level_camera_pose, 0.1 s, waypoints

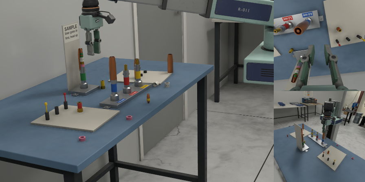R -175 330 1613, 0 100 0, -57 0 -82, 24. Camera 1388, -1 29 96, 100 5 0
R456582653500600500443500418024

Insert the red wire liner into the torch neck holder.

R438592647500600500441500419024
